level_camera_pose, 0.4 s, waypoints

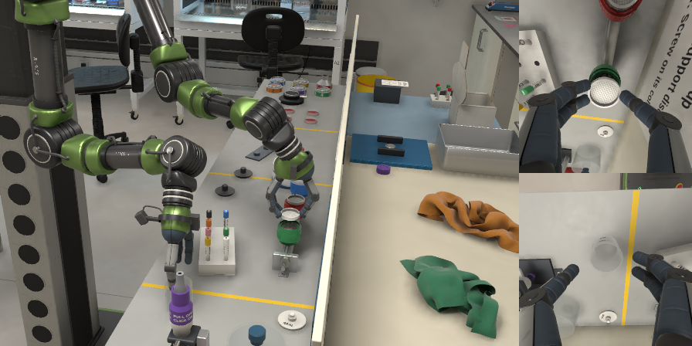R -146 705 1001, 0 100 0, 10 0 99, 73, tips 0 -46 146, 12 45 147, -12 44 147. L 96 666 1195, 0 100 0, 100 0 -10, 39, tips 0 28 145, 12 -28 147, -12 -28 146. Base. Camera 1622, 1 43 90, 100 -3 0
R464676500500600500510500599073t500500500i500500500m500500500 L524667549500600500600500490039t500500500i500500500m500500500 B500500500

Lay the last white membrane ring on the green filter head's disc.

R464676500500600500510500599074 L524673549500600500600500490025t500499500i500501500m500501500
